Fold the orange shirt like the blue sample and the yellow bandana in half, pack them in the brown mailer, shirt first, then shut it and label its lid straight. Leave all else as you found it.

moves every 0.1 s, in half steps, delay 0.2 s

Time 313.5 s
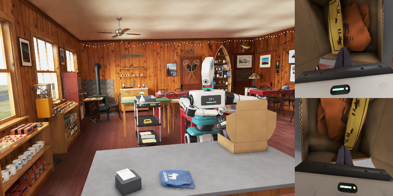C508 R670658652519588457511454412002e588587654 L721652659492588454489545589002e785582737

R498512518506500500500 L497510516
R499508513 L500508511504500500500
L500504506502500499500
hold
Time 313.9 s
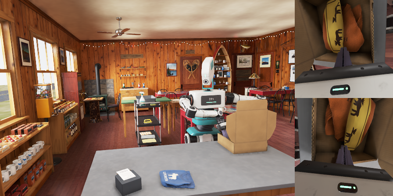C508 R670662657519590461512459410002e589590655 L721655664491590458488541590002e785582739

R500500500
hold
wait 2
R498500501504500500500 L500500500503500501500
R499500503507500502500 L499500503507500502500
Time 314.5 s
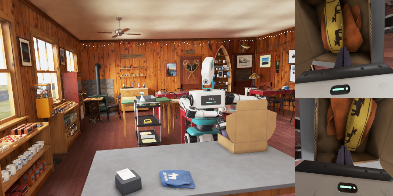C508 R670662658519590461511459410002e589590655 L721656665491591459488540591002e785582739

R500502504510500503500 L500500504509500501500
R500502506511500502500 L500500506511500500500
R498500507513500501500 L498500507513500501500
R497500508515500501500 L498502505515500501500
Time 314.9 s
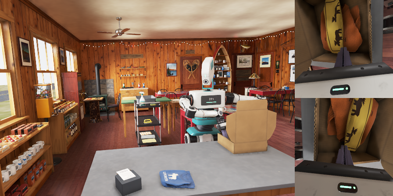C508 R670662659518592466512463408002e588590655 L721656665490592462488536592002e785582738

R498500507515500501500 L498502507513500501500
R498500507514500503500 L498500507513500501500
R500500504510500503500 L500500506511500502500
R500500504507500502500 L500500504507500502500
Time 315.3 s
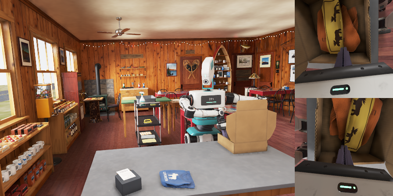C508 R669662660517596476512474404002e586590655 L720656667489595472488527596002e784583734

hold
L500500500502500499500
hold
hold
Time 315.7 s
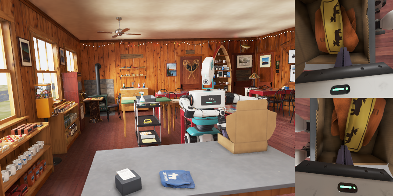C508 R669662661516597482512480403002e586590655 L720656668488597477488521597002e784583733

R500500500500500500518 L500500500500500500518
hold
hold
hold
hold
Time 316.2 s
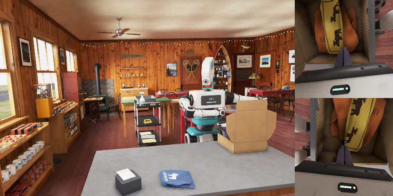C508 R669662661516597482512479403002e586590655 L720656668489597478488520597002e784583732

hold
hold
hold
hold
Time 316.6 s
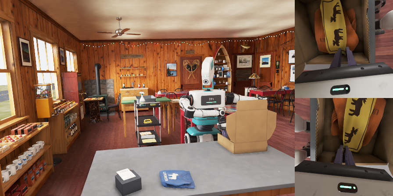C508 R669662661516597482512479403019e586590655 L720656668489597478488520597020e784583732

hold
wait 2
R501498502502500499500 L501498502503500501500
R500498504506500500500 L500498504504500500500
R499496509509500501500 L501498508509500501500
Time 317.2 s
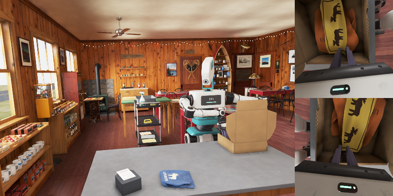C508 R669662662516597482512480403020e586590655 L720656668488597479488520597020e784583732

R499496513511500502500 L499496513511500502500
R497496520513500501500 L498494522513500501500
R495494527515500501500 L495494527515500501500
R497486527513500501500 L495486527513500501500
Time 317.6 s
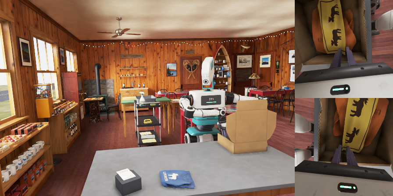C508 R669661664515598489512487402020e585590655 L720655670488598485487513598020e784583731

R498476522510500503500 L498476522509500501500
R499468513 L499468513504500500500
R498464507 L498464507
R498464501497498499500 L501464502498500501500
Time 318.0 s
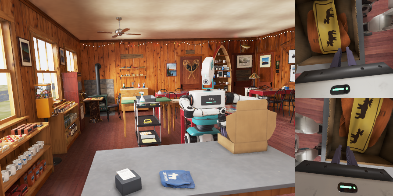C508 R668657669514599497512496401020e585590655 L719651676487599494487505599020e784582731

R501462497 L501462497496500500500
R500462496496500500500 L500462496496500500500
R500462496496500500500 L500464494496500500500
R500462496496500500500 L501464497496500500500e501484502
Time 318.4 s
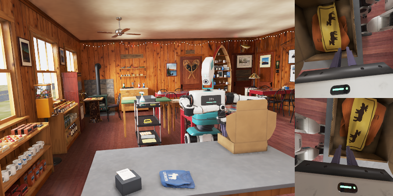C508 R668649669515599496513494401020e585585654 L719643676487599492487507599020e784580732

R500462496496500500500 L500462496496500500500
R501462497494500500500 L500462496496500500500
R501464497494500500500 L500464496496500500500
R500466496496500500500 L500466496496500500500
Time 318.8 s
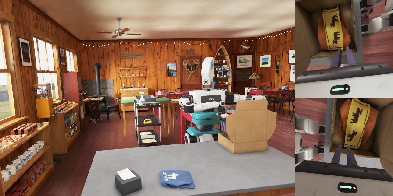C508 R668641668515598492513490401020e585580654 L720635675487598488487510599020e784577732

R500472496497500499500 L499472498497500499500
R501480497 L499478498497500499500
R499486498498500501500 L499486498
R500492500 L502494499
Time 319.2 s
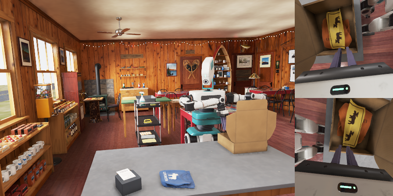C508 R668634667516598489513487402020e586576653 L720628674488598485487513598020e784576732

hold
hold
L499500498
R501502497
R503514490502500499500 L500500500
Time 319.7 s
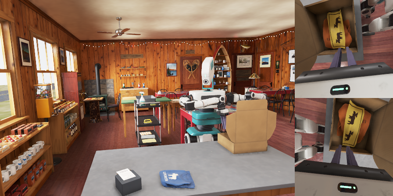C508 R668632667515598488513486402020e587575653 L720626674488598485487514598020e784575732

R504530481506500500500
R505548473509502501500
R508560465511502502500
R509566462511500502500
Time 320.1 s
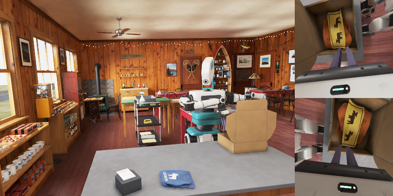C508 R669635665516598490513488402020e586577653 L720626674488598485487514598020e784575731

R507566463511500500500
R506570470508500499500
R505570479504500500500
R505558490
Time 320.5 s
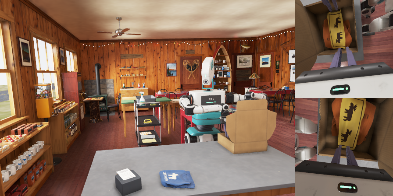C508 R671650657514599499512497401020e586585654 L720626674488598485487514598020e784575731

R503542497500500500500
R499522498
hold
R500500500
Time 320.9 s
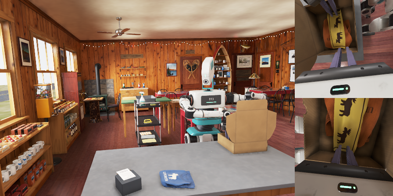C508 R671662655513599502513500401020e587592655 L720626674488598485487514598020e784575731

hold
hold
R500504500
R498508501
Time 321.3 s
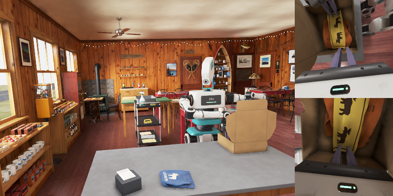C508 R671663654514599502513500401020e587592655 L720626674488598485487514598020e784575731

R498510501
R500508500
R500508500
R500510500
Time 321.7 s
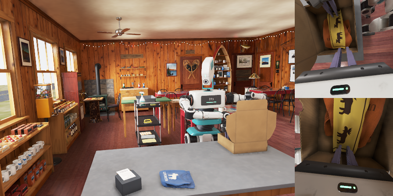C508 R671665655514599502513500401020e587593655 L720626674488598485487514598020e784575731

hold
hold
hold
hold
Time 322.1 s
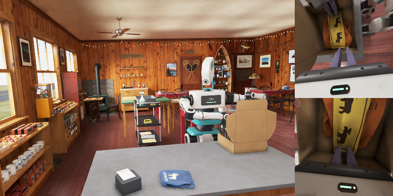C508 R671666655514599502513500401020e587594656 L720626674488598485487514598020e784575731

hold
R501502502
R499504503501500497500
hold
R499500498500500500500
R502500499
hold
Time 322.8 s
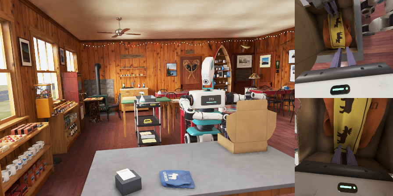C508 R671667655515599502513500401020e586594656 L720626674488598485487514598020e784575731

R500500500500500500540
R500500500500500500540
R500500500500500500540
R500500500500500500540
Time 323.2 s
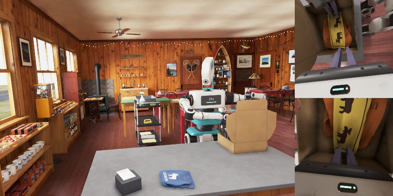C508 R671667655514599502513500401020e587594656 L720626674488598485487514598020e784575731

R500500500500500500540
R500500500500500500525
hold
hold
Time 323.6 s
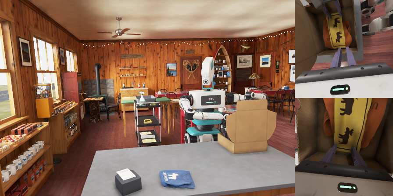C508 R671667655514599502513500401060e587594656 L720626674488598485487514598020e784575731

hold
hold
hold
hold
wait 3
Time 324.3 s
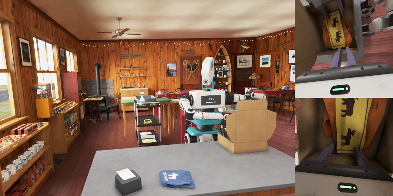C508 R671667655514599502513500401084e587594656 L720626674488598485487514598020e784575731

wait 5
R500488500
R499474498
R499458498
R497448499
R497442499
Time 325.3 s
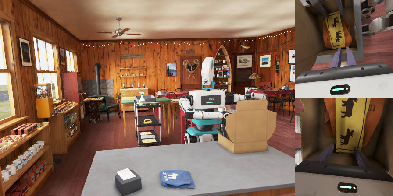C508 R671663655514599502513500401084e586593655 L720626674488598485487514598020e784575731

R496442501501500502500
R494442500
R492442501499500503500
R489444500500500504500
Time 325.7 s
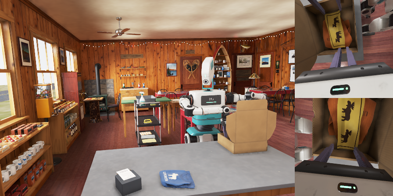C508 R670650655514599502513500401084e586587654 L720626674488598485487514598020e784575731

R489444500
R491444499501500502500
R491446499501500502500
R491456499
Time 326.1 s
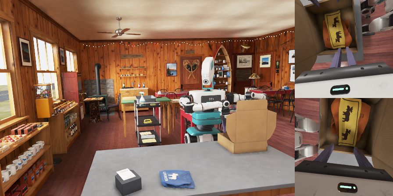C508 R668638655512599502513500401084e585580654 L720626674488598485487514598020e784575731

R494468500499500503500
R496486500
R500496500
hold
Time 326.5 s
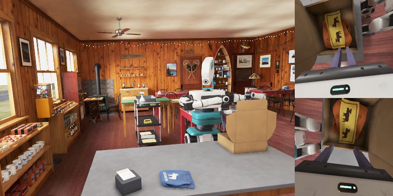C508 R667629655511599501513500401084e585574653 L720626674488598485487514598020e784575731

hold
R497490497500500500460 L505490496500500500520
R493476492500500500460 L511476489502500499500
R487460488501500502460 L516462481504500499500
R483450483501500502468 L523452476505500496500
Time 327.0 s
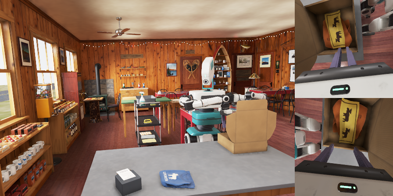C508 R666628654510599501513500401084e585573653 L720625674488598485487514598020e784575731

R480440480501500502500 L530442472505500496500
R478432476499500503500 L532436466506500498500
R478428476499500503500e492448507 L534432466507500497500
R476428477501500504500e490434512 L534432466507500495500e484470459
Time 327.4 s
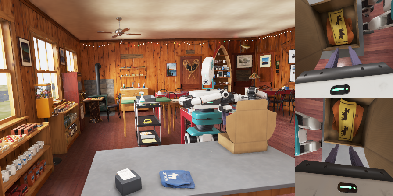C508 R663617651509600502513500401043e583568654 L725615669490599488488511599040e783573726

R474428478e490434514 L534432466507500495500e483456468
R476426477499500503500e492434518 L534432466507500495500e483446472
R477428474e494428524 L534432466507500495500e480440476
R479430472499500503500e497430527 L533434464505500496500e477436479
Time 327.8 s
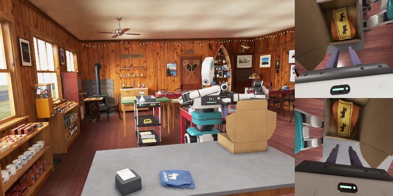C508 R657601646507600502513501401040e581555656 L733600661492599494488505599040e780566718

R483440460e509446522 L529444453503500497500e471440475
R488454445499500503500e522470513 L528458438503500497500e464444467
R495472431e536490504 L525474424e459448464
R501484425e544498498 L521484419e456450463
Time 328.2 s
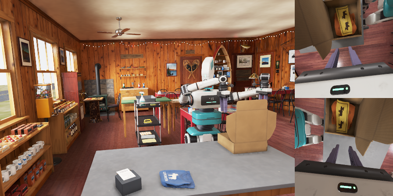C508 R653586639506600501513500401040e581541661 L740585652494600498488501599040e775553712

R503492428 L517490427e455460461
R503494439 L514492435e457476461
R501496452 L511496449
R501496468 L506498466
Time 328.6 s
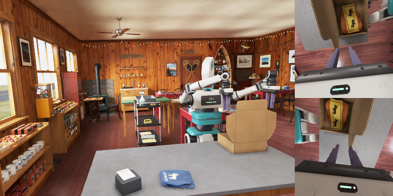C508 R652581623505600502513501401040e590540662 L744581636495600500488499599040e765542703

R500498483 L504498483
L500500496
R500500500500500500500
hold
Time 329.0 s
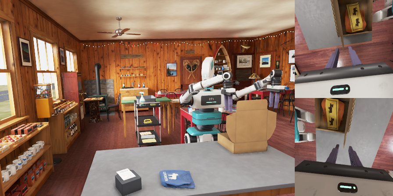C508 R652580616505600501513501401040e597540662 L746580628495600499488500599040e759541698

hold
R503508501 L499508498
R503518501 L499518498
R502528499 L501530497
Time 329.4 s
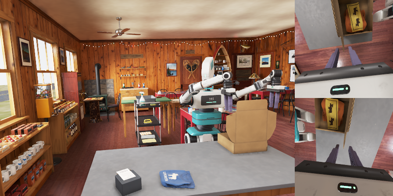C508 R652580616505600501513501401040e597540662 L746580628495600499488500599040e759541698

R502536499 L501536497500498500500
R504538499 L499540498
R504538500 L497540499
R504538500498500501500 L499538498
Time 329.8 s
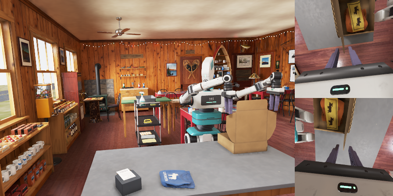C508 R653586616505600501513501401040e595543660 L746586628495600499488500599040e761544698

R502536499 L499538496
R503530501 L499532498
R503522501 L499522498
R500510500 L500510500
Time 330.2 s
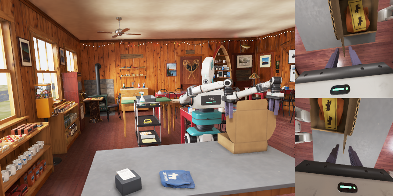C508 R654594616505600500513500401040e592546659 L746594627495600499487500599040e763547699

hold
hold
hold
hold
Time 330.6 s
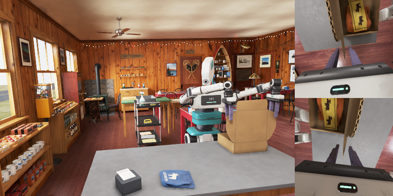C508 R654597616505600500513500401040e591548658 L746597627495600499487500599040e764549699

R500500500499500498460 L500500500501500502460
hold
hold
hold
hold
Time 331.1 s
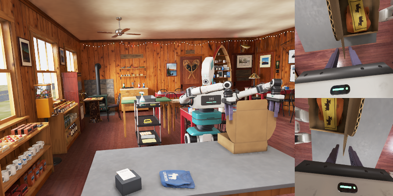C508 R654597616506600500513499401037e591548658 L746597627494600499487500599040e764549699

hold
hold
hold
hold
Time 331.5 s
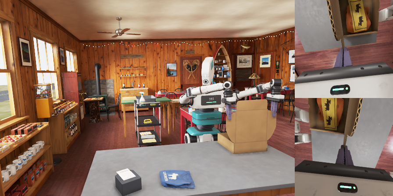C508 R654597616506600500512500401002e591548658 L746597627494600499487500599002e764549699

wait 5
R501500502500504500505 L499500503502494499505
R501500504501508502500 L498500505502490499500
R501500508501514502500 L497500508502484499500
R500500511501520502500 L495500510501480497500
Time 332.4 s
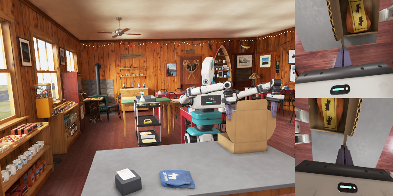C508 R654597616506600500511500401002e591548658 L746597627494600499486500599002e764549699

R501500513501526502500 L496500512501476497500
R501500515500528500500 L494500513502472499500
R501500515500530500500 L492500514502470499500
R503500514500530500500 L492500514502470499500
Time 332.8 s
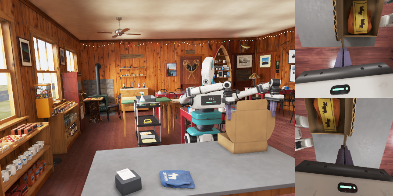C508 R654597618505600500497500400003e589547658 L745597629495600498472500596002e766549701

R505500513500530500500 L492500512502470499500
R505500513500530500500 L492500512502470499500e502490512
R505500513500530500500 L490500512500470500500
R507500512500530500500 L490500512500470500500
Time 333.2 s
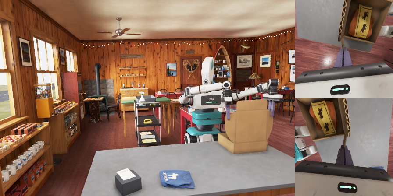C508 R654597621505600498475500403003e587546659 L744597632496600497451500587002e768549703

R509500512501532502500 L489498511502470499500
R509500512501532502500 L486498509502470499500
R509500512500530500500 L486500509500470500500
R509500512500530500500 L486500509500470500500
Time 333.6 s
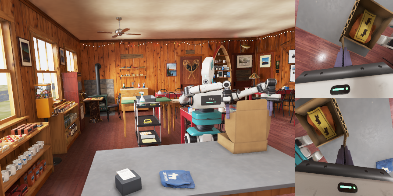C508 R655597624504600497454500411003e587545659 L743597634496600496433500574002e769547706

R510500509500530500500 L486500508500470500500
R510500509500530500500e508486505 L486498508500470500500
R512500508500530500500 L485498506500470500500
R512500508500530500500 L485500506500470500500
